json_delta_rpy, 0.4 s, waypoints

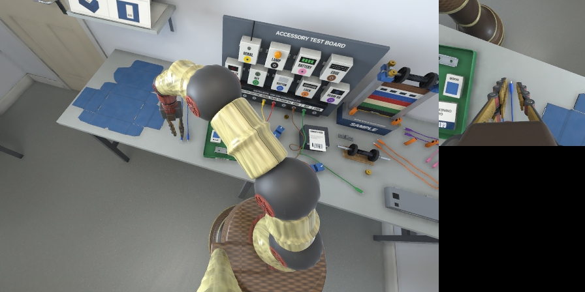R 491 428 87, -19 -3 -98, -14 99 0, 22. Base. Camera 39 200 908, 43 2 -90, 5 -100 0

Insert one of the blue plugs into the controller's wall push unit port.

{"arm": {"position": {"x": 26.7, "y": 1.4, "z": -43.2}, "rotation": {"roll": 0.0, "pitch": 0.0, "yaw": -0.1}}}
